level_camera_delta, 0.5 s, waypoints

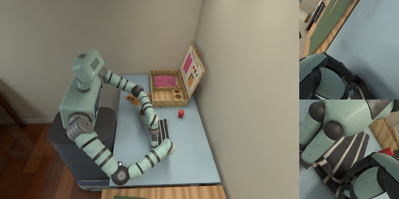R 136 1030 595, 17 99 0, 3 0 100, 0, tips 14 35 101, 18 46 103, 3 50 104. L 53 1031 594, 14 99 1, -4 0 100, 1, tips 13 -36 101, 17 -48 103, 4 -50 104. Base. Camera 1042, 1 70 72, 100 -2 0

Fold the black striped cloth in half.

R500503503500500500499t501507498i499495499m500496500 L500503504500500500499t501493498i500508499m500504499 B500500500
